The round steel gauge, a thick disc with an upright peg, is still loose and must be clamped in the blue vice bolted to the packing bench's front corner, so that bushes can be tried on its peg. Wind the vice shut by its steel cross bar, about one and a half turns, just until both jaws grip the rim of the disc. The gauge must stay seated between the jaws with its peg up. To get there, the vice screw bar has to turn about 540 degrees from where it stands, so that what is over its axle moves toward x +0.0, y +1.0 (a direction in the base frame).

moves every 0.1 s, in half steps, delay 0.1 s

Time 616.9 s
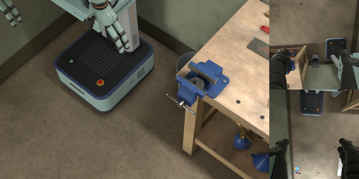C558 R337813552500600500575500433153t500408677i515590678m485590678e337750641 L450812510500600500425500566152t500592677i515409678m485409678e469740597

hold
L505508491501502496500
L513522478505508491500
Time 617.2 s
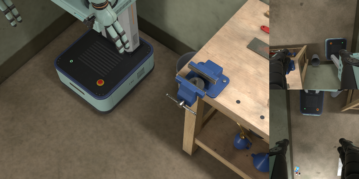C558 R338813552500600500575500434153t500408677i515590678m485590678e337750641 L450813509502600501426501567152t500592677i515409678m485409678e469740596

L522540460510512486500
L530552447513516480500
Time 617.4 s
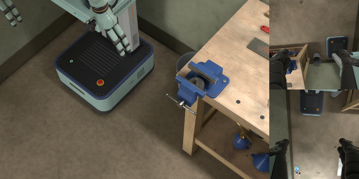C558 R337813552500600500575500434153t500408677i515590678m485590678e337750641 L452816506506600503429502570152t500592677i515409678m485409678e467741590

L535562438514520475500
L538568433516522473500
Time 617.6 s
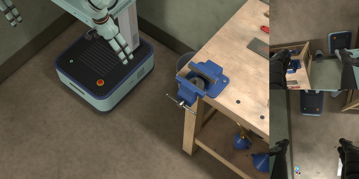C558 R337813552500600500575500434153t500408677i515590678m485590678e337750641 L456822500515599508434504575152t500592677i515409678m485409678e464744580

L540570431516522473500
L541572429516522473500
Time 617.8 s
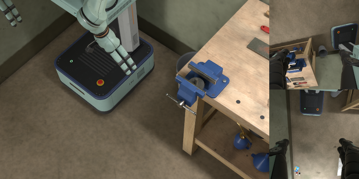C558 R337813552500600500575500434153t500408677i515590678m485590678e337750641 L460830492525596513441505580152t500592677i515409678m485409678e461748569

L539572429516522471500
L539572429516524471500
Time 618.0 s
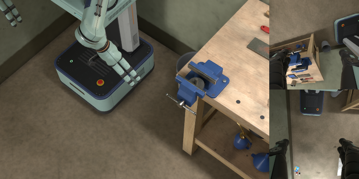C558 R338813552500600500575500434153t500408677i515590678m485590678e337750641 L466839483538591517449505586152t500592677i515409678m485409678e457754559

L540572431516524471500
L541572431516522471500
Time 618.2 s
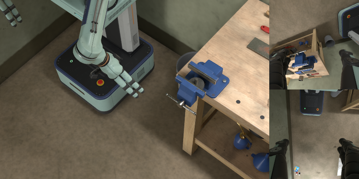C558 R337813552500600500575500434153t500408677i515590678m485590678e337750641 L469845478545587519455504589152t500592677i515409678m485409678e453760549

L540572431516524471500
L539572429516524471500
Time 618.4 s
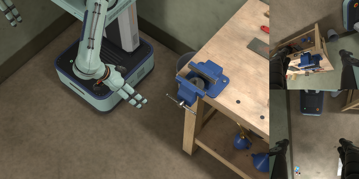C558 R337813552500600500575500434153t500408677i515590678m485590678e337750641 L474852470555581520463502593152t500592677i515409678m485409678e449769540

L539572429516524471500
L541572431514524471500
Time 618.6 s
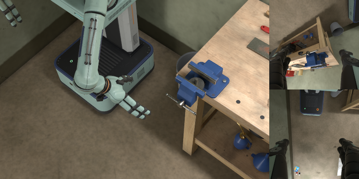C558 R337813552500600500575500434153t500408677i515590678m485590678e337750641 L478860463565574520470500596152t500592677i515409678m485409678e444779532

L540568435514524473500
L537562439512522476500
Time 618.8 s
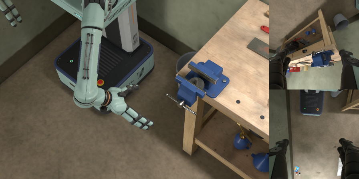C558 R337813552500600500575500434153t500408677i515590678m485590678e337750641 L483867456573566519478497598152t500592677i515409678m485409678e440789526

L528552449511518480500
L522542460507514483500
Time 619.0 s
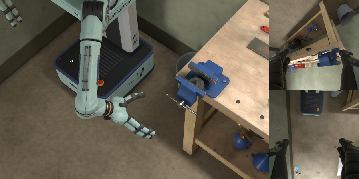C558 R337813552500600500575500434153t500408677i515590678m485590678e337750641 L486873450579560517484494598152t500592677i515409678m485409678e438799522

L516524475504510489500
L506510489
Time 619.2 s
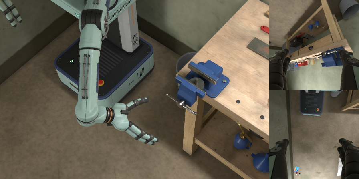C558 R337813552500600500575500434153t500408677i515590678m485590678e337750641 L488876447582556515487492599152t500592677i515409678m485409678e437805520

hold
hold
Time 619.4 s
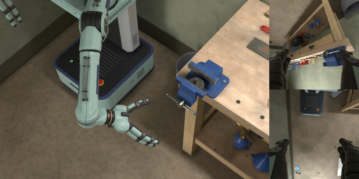C558 R338813552500600500575500434153t500408677i515590678m485590678e337750641 L488876447582555515488492599152t500592677i515409678m485409678e437805519

hold
L516520501503504495500
